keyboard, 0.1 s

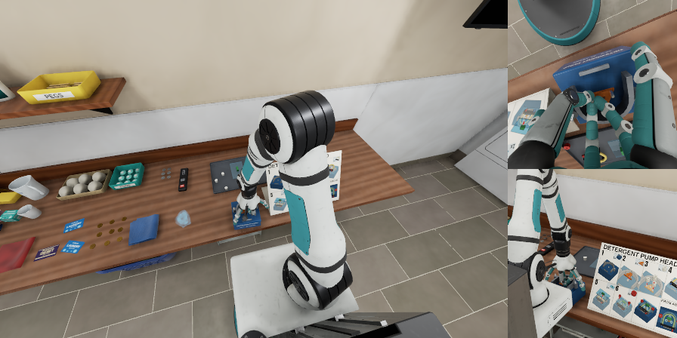R -24 784 396, -1 100 0, -48 -1 88, 1, tips 0 -8 146, 89 -29 145, 5 7 146, -5 7 146, -89 -29 145. Base. Camera 881, 0 76 65, 100 0 0

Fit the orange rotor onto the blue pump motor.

> x1
